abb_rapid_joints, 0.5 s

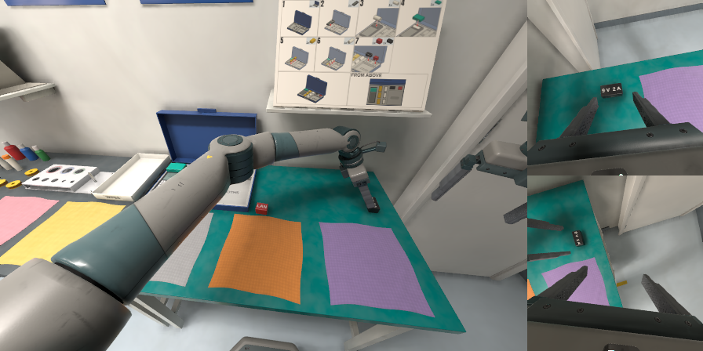R joints 106 78 -85 121 -86 103 -113, 479 -472 209, 15 -7 -99, -42 -91 0, 128. L joints 86 -11 -90 57 102 -59 -28, 630 -321 69, -4 -54 -84, -100 4 1, 82. Torso joints 595. Base. Head 6 40. Camera 140 6 549, 76 8 -65, 11 -99 0
T_ROB_R: MoveAbsJ [105.9,78.3,-84.7,120.7,-85.8,102.6,-112.9], vmax, fine, tool0;
T_ROB_R: g_MoveTo 128.0;
T_ROB_L: MoveAbsJ [86.2,-11.4,-90.5,57.2,102.0,-58.8,-28.0], vmax, fine, tool0;
T_ROB_L: g_MoveTo 82.2;
Set_torso [594.9];
Set_base [0.0,0.0,0.0];
Set_head [6.1,40.1];

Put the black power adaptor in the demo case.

T_ROB_L: MoveAbsJ [85.4,-16.9,-89.4,48.4,102.0,-59.7,-31.6], vmax, fine, tool0;
Set_base [0.2,0.1,0.0];
Set_head [6.0,40.0];
